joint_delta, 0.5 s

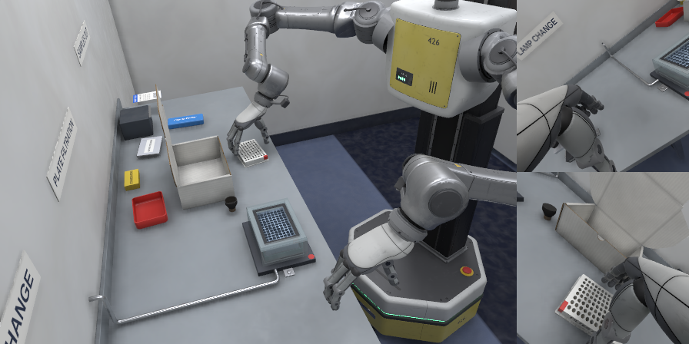R joints 60 77 -69 121 -133 67 -101, 546 -296 38, -1 0 -100, 98 -18 -1, 99, tips 9 -6 134, 25 109 135, 7 109 135, -11 109 131. L joints 43 64 -30 100 65 -68 18, 710 392 132, 1 0 -100, -95 31 -1, 104, tips 9 11 133, 25 -111 135, 6 -113 135, -11 -114 131. Torso joints 674. Base. Camera 1092 748 769, -39 -72 -58, -85 53 -9

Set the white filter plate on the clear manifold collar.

R485485495486474492511481t502510500i500490500m500490500r500488500 Lt500500500i500499500m500500500r500500500 B500500500
